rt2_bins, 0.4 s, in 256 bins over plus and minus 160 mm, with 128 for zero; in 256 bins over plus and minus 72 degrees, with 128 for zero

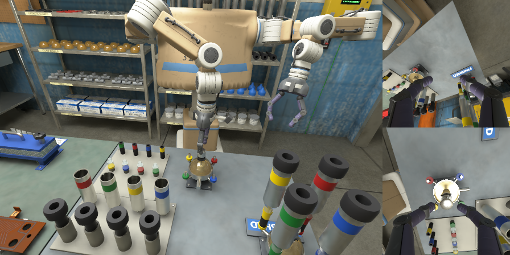R 372 -24 912, -1 -1 -100, 95 -32 0, 43, tips 0 -30 146, 0 30 147. L 343 252 1000, 27 -22 -94, 65 76 0, 54, tips 0 36 146, 0 -35 147. Base. Camera 950 -104 1357, -84 5 -54, 4 100 3

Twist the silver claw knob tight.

0 128 127 128 128 128 128 167 128 128 128 128 128 128 128 126 128 128 128 128 145 128 128 128 128 128 128 128 128 128
